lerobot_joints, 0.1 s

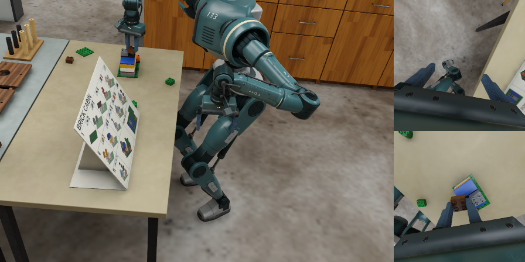R joints 105 60 -107 128 -86 81 22, 355 -221 908, 0 2 -100, 70 -71 -1, 30. L joints -48 68 60 134 86 -108 92, 249 419 924, -1 0 -100, 92 -40 -1, 110. Torso joints 344. Base. Camera 819 1332 1802, -37 -67 -64, -91 40 10
{"right_j1.pos": 104.7, "right_j2.pos": 60.1, "right_j3.pos": -107.3, "right_j4.pos": 127.5, "right_j5.pos": -86.4, "right_j6.pos": 81.1, "right_j7.pos": 21.5, "right_grip.pos": 28, "left_j1.pos": -47.9, "left_j2.pos": 68.0, "left_j3.pos": 60.2, "left_j4.pos": 133.9, "left_j5.pos": 86.3, "left_j6.pos": -107.7, "left_j7.pos": 91.9, "left_grip.pos": 100, "t1.pos": 343.6, "forward.pos": 0.0, "left.pos": 0.0, "turn_left.pos": 0.0}

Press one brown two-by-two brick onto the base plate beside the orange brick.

{"right_j1.pos": 106.3, "right_j2.pos": 70.3, "right_j3.pos": -106.3, "right_j4.pos": 126.4, "right_j5.pos": -85.8, "right_j6.pos": 85.4, "right_j7.pos": 3.2, "right_grip.pos": 19, "left_j1.pos": -47.9, "left_j2.pos": 68.1, "left_j3.pos": 60.2, "left_j4.pos": 133.9, "left_j5.pos": 86.3, "left_j6.pos": -107.7, "left_j7.pos": 91.9, "left_grip.pos": 100, "t1.pos": 343.6, "forward.pos": 0.0, "left.pos": 0.0, "turn_left.pos": 0.0}
